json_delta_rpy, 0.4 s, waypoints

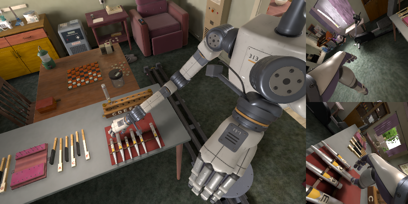R 575 -501 887, 11 -32 -94, 91 -34 22, 32, tips 15 24 125, 24 70 125, 6 70 125, -10 40 66, -21 40 59. L 572 88 1416, 0 0 -100, -100 0 0, 96, tips 15 12 123, 21 -106 124, 4 -106 125, -13 -107 122, -28 -104 102. Base. Camera 748 147 1816, -40 -55 -74, -74 67 -10

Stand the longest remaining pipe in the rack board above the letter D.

{"right": {"position": {"x": 17.2, "y": 37.7, "z": -17.5}, "rotation": {"roll": 13.4, "pitch": -7.0, "yaw": 0.1}, "thumb": {"thumb_x": 0.1, "thumb_y": 0.0, "thumb_z": 0.0}, "index": {"index_x": 0.0, "index_y": 0.1, "index_z": 0.0}, "middle": {"middle_x": 0.0, "middle_y": 0.1, "middle_z": 0.0}, "ring": {"ring_x": -0.1, "ring_y": 0.0, "ring_z": -0.2}, "little": {"little_x": 0.2, "little_y": 0.0, "little_z": 0.1}}}
